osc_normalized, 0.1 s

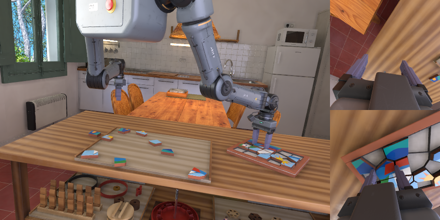R 550 -377 43, 0 0 -100, -26 -96 0, 54. L 389 495 133, 0 0 -100, -57 -82 0, 94. Base. Camera -558 -682 423, 75 62 -23, 65 -76 7

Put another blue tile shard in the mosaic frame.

[0.000, 0.000, 0.000, 0.000, 0.000, 0.000, -0.46, 0.000, 0.000, 0.000, 0.000, 0.000, 0.000, -1.00, 0.000, 0.000, 0.000]
